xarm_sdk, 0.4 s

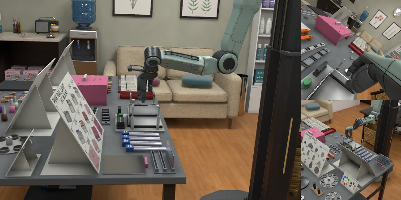R 548 -59 111, 0 -4 -100, 5 -100 4, 10, tips 19 42 149, 31 70 150, 8 71 150, -13 48 80. Base. Camera 677 1608 577, -10 -96 -27, -100 9 4
arm.set_servo_cartesian([548.3, -58.7, 111.5, 177.6, -0.1, 3.1])
arm.set_gripper_position(71)
arm.move_thumb(18.9, 41.7, 148.8)
arm.move_index(30.5, 70.4, 149.9)
arm.move_middle(7.8, 70.5, 150.1)
arm.move_ring(-13.3, 48.4, 79.8)
base.move(0.0, 0.0, 0.0)

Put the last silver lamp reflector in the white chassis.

arm.set_servo_cartesian([535.3, 34.2, 126.9, 177.5, -0.1, 19.6])
arm.set_gripper_position(74)
arm.move_thumb(19.9, 41.7, 148.8)
arm.move_ring(-13.3, 47.9, 79.4)
